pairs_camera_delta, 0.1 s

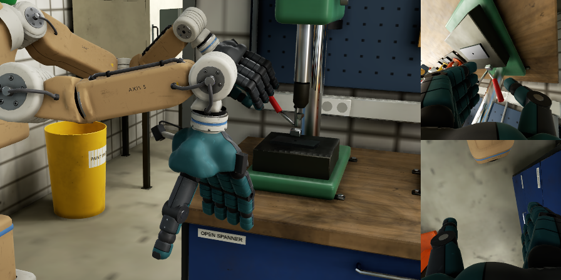R -20 149 958, -10 95 31, 58 -20 79, 156, tips 0 -96 181, 43 93 184, 14 93 184, -14 93 184, -43 93 184. L 124 -123 1534, 67 69 27, -51 17 84, 60, tips 0 45 180, 43 -41 183, 14 -41 183, -14 -41 183, -43 -41 183. Camera 501, 2 -96 -26

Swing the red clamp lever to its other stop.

R: position x=+0 y=+0 z=+0 index index_x=+0 index_y=+0 index_z=+0 middle middle_x=+0 middle_y=+0 middle_z=+0 ring ring_x=+0 ring_y=+0 ring_z=+0 little little_x=+0 little_y=+0 little_z=+0 | L: position x=+10 y=-30 z=+35 rotation rx=-2.2 ry=-7.7 rz=-0.9 grip=-1 thumb thumb_x=+0 thumb_y=+0 thumb_z=+0 index index_x=+0 index_y=+0 index_z=+0 middle middle_x=+0 middle_y=+1 middle_z=+0 ring ring_x=+0 ring_y=+1 ring_z=+0 little little_x=+0 little_y=+1 little_z=+0
